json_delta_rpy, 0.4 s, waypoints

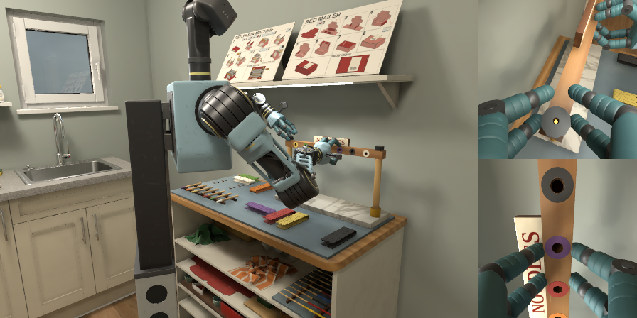R 599 184 1146, 87 50 1, 1 0 -100, 21, tips 19 -18 131, 19 19 131, -19 19 131, -19 -18 130. L 514 394 1184, 54 -53 -66, -70 -71 1, 13, tips 19 18 128, 19 -11 126, -19 -23 130, -19 21 130. Base. Camera -86 -911 1368, 25 95 -20, 96 -26 -2

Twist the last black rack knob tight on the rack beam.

{"right": {"position": {"x": 1.1, "y": 0.3, "z": -3.9}, "rotation": {"roll": -0.1, "pitch": 0.2, "yaw": 0.1}, "grip": 0.05, "thumb": {"thumb_x": 0.0, "thumb_y": 32.0, "thumb_z": -18.0}, "index": {"index_x": 1.0, "index_y": -44.1, "index_z": -31.0}, "middle": {"middle_x": 0.0, "middle_y": -43.9, "middle_z": -30.9}, "ring": {"ring_x": 1.0, "ring_y": 46.0, "ring_z": -37.0}}, "left": {"position": {"x": 4.0, "y": 10.1, "z": 3.7}, "rotation": {"roll": 0.0, "pitch": -0.8, "yaw": 52.6}, "grip": 0.40, "thumb": {"thumb_x": 0.0, "thumb_y": 12.9, "thumb_z": 2.3}, "index": {"index_x": 0.0, "index_y": -19.5, "index_z": 4.7}, "middle": {"middle_x": 0.0, "middle_y": -9.1, "middle_z": 1.0}, "ring": {"ring_x": 0.0, "ring_y": 9.1, "ring_z": 1.4}}, "base": {"forward": -0.1, "left": 0.1, "turn_left": 0.0}}
